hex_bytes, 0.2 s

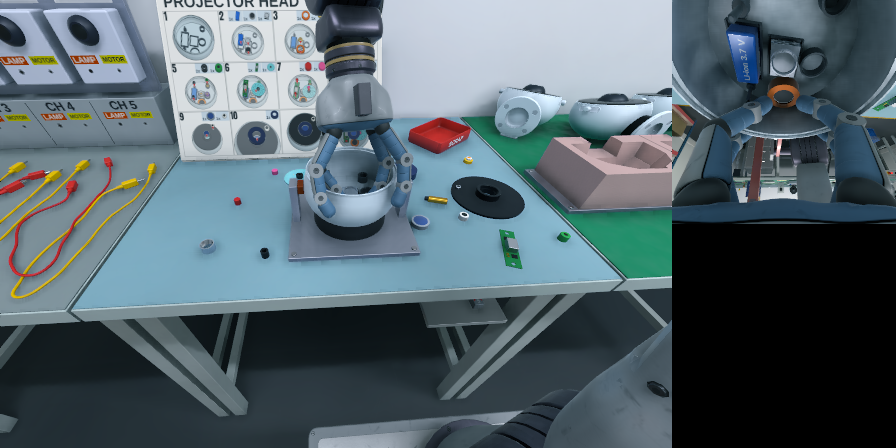R 33 227 293, 10 90 -42, 98 -1 21, 25, tips 19 -20 147, 18 21 147, -18 46 147, -18 -46 147. Base. Head -4 43. Camera 1071, 0 68 73, 100 0 0

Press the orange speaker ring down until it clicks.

7DF7FB743800800800B788008008008007ED804800800800800800800800800800800800
